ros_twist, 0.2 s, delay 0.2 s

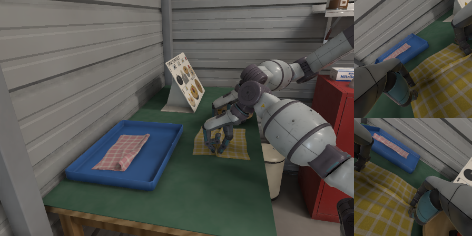R 644 -149 838, 0 0 -100, 100 -4 0, 0, tips 22 45 151, 25 70 152, 9 54 83. L 649 67 839, 0 0 -100, -100 3 0, 0, tips 23 -44 151, 25 -69 152, 9 -54 81. Base. Camera 594 848 1290, 23 -89 -38, -97 -24 -3

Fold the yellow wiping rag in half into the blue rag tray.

right_twist: {linear: {x: 0.000, y: 0.000, z: 0.014}, angular: {x: 0.00, y: 0.00, z: 0.00}}
right_gripper: {position: 0.000}
right_thumb: {thumb_x: 0.004, thumb_y: 0.021, thumb_z: -0.003}
right_index: {index_x: 0.004, index_y: -0.020, index_z: -0.002}
right_middle: {middle_x: 0.000, middle_y: -0.004, middle_z: 0.015}
left_twist: {linear: {x: -0.002, y: -0.003, z: 0.012}, angular: {x: 0.00, y: 0.00, z: 0.00}}
left_gripper: {position: 0.000}
left_thumb: {thumb_x: 0.000, thumb_y: -0.018, thumb_z: -0.003}
left_index: {index_x: 0.001, index_y: 0.013, index_z: -0.001}
left_middle: {middle_x: 0.000, middle_y: 0.001, middle_z: 0.014}
cmd_vel: {linear: {x: 0.000, y: 0.000}, angular: {z: 0.00}}
